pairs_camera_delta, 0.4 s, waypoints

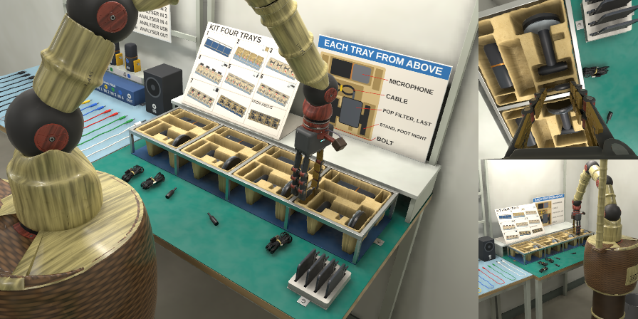R 181 70 1252, -3 85 52, -75 33 -58, 52. Base. Camera 825, 4 -85 -52

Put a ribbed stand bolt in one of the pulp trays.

position x=+0 y=+8 z=+5 rotation rx=+0.1 ry=+0.0 rz=+0.0 grip=+12 | base forward=+0 left=+0 turn_left=+0.0
